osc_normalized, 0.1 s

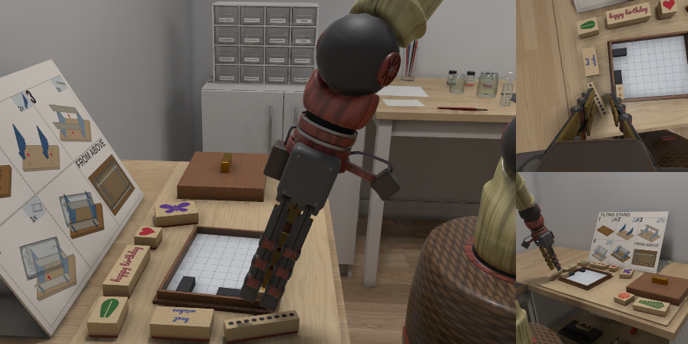R 431 255 875, 31 4 -95, -9 -99 -7, 29. Camera 388 786 1216, 9 -93 -36, -99 -11 1

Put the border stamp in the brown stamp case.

[-0.006, 0.012, -0.003, -0.013, -0.008, 0.114, 0.56]
